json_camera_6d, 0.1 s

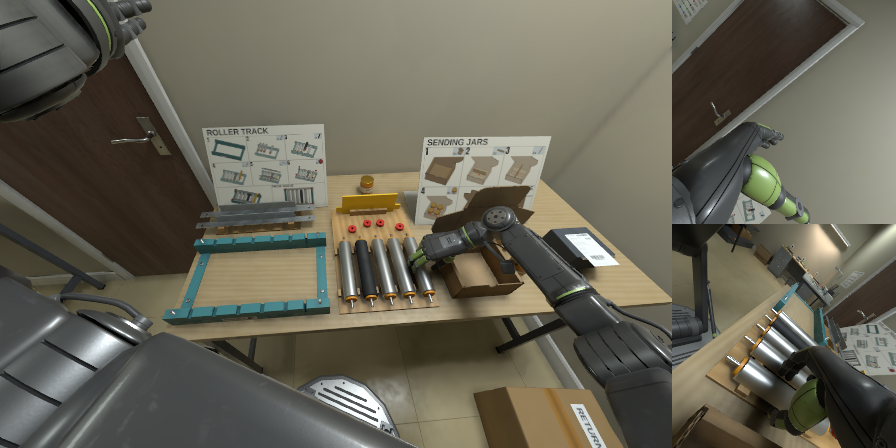R 260 126 657, -14 61 78, -99 -3 -15, 47, tips 15 16 124, 24 78 125, 7 78 126, -10 40 66, -22 39 59. L -197 -279 251, 47 -68 56, 88 37 -30, 96, tips 15 12 123, 21 -106 124, 4 -106 125, -13 -107 122, -28 -104 102. Base. Head 20 48. Camera 626, 0 -66 -75
{"right": {"position": [0.260, 0.126, 0.657], "rotation": [0.071, 0.792, -0.606, -0.988, -0.027, -0.151], "gripper": 0.047, "thumb": [0.015, 0.016, 0.124], "index": [0.024, 0.078, 0.125], "middle": [0.007, 0.078, 0.126], "ring": [-0.010, 0.040, 0.066], "little": [-0.022, 0.039, 0.059]}, "left": {"position": [-0.197, -0.279, 0.251], "rotation": [0.004, -0.636, -0.772, 0.881, 0.368, -0.298], "gripper": 0.096, "thumb": [0.015, 0.012, 0.123], "index": [0.021, -0.106, 0.124], "middle": [0.004, -0.106, 0.125], "ring": [-0.013, -0.107, 0.122], "little": [-0.028, -0.104, 0.102]}, "base": [0.000, 0.000, 0.000], "head": [0.348, 0.846]}

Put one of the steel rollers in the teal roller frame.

{"right": {"position": [0.260, 0.128, 0.661], "rotation": [0.071, 0.792, -0.606, -0.988, -0.027, -0.151], "gripper": 0.047, "thumb": [0.015, 0.016, 0.124], "index": [0.024, 0.078, 0.125], "middle": [0.007, 0.078, 0.126], "ring": [-0.010, 0.040, 0.067], "little": [-0.021, 0.039, 0.059]}, "left": {"position": [-0.197, -0.279, 0.251], "rotation": [0.004, -0.635, -0.773, 0.881, 0.369, -0.298], "gripper": 0.096, "thumb": [0.015, 0.012, 0.123], "index": [0.021, -0.106, 0.124], "middle": [0.004, -0.106, 0.125], "ring": [-0.013, -0.107, 0.122], "little": [-0.028, -0.104, 0.102]}, "base": [0.000, 0.000, 0.000], "head": [0.348, 0.846]}
